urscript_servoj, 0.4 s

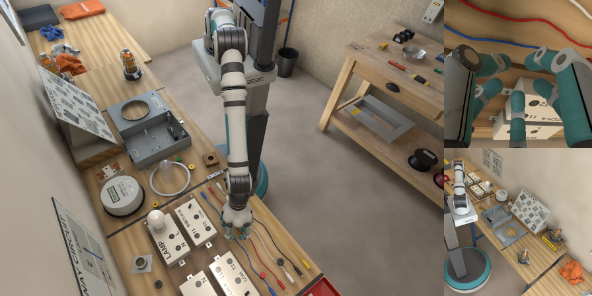R joints -74 67 68 -1 32 5, 256 685 966, 7 22 -97, 32 92 23, 36, tips 0 -26 146, 24 -8 147, 16 21 146, -16 21 146, -25 -8 147. Torso joints 904. Base. Camera 431 995 1889, -22 -58 -78, -94 35 0
servoj([-1.2984, 1.1723, 1.1866, -0.0213, 0.5527, 0.0806])
rq_move(196)
set_thumb([0.000, -0.026, 0.146])
set_index([0.024, -0.008, 0.147])
set_middle([0.016, 0.021, 0.146])
set_ring([-0.016, 0.021, 0.146])
set_little([-0.025, -0.008, 0.147])
set_torso([0.904])
set_base([0.000, 0.000, 0.0000])

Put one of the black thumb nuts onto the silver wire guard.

servoj([-1.2976, 1.1714, 1.1883, -0.0210, 0.5521, 0.0795])
set_ring([-0.016, 0.022, 0.146])
set_little([-0.026, -0.008, 0.146])
set_base([-0.046, 0.047, 0.0000])
